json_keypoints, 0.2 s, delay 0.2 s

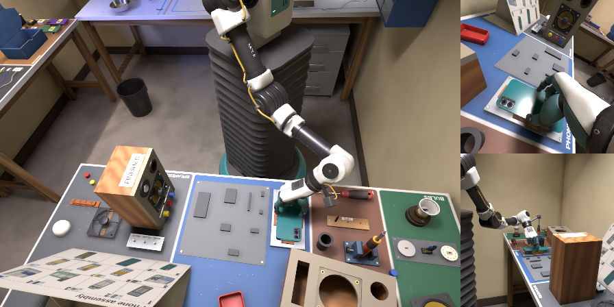R 470 -357 47, 17 -19 -97, -77 -64 0, 39, tips 15 10 124, 15 84 126, 6 45 64, -10 42 57, -22 41 52. Base. Camera 650 -675 867, -49 33 -81, 66 75 -9
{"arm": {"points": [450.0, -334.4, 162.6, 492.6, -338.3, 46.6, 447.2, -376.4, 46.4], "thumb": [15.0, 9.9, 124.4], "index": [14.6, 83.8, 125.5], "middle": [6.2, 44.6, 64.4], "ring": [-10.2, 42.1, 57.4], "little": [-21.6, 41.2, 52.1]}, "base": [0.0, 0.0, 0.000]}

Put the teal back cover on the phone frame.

{"arm": {"points": [446.9, -334.0, 156.9, 484.9, -344.2, 41.4, 451.1, -372.6, 41.3], "thumb": [15.2, 17.7, 124.1], "index": [15.0, 76.1, 125.3], "middle": [6.2, 44.6, 64.3], "ring": [-10.4, 42.4, 57.3], "little": [-21.2, 41.2, 52.0]}, "base": [0.1, 0.1, 0.000]}
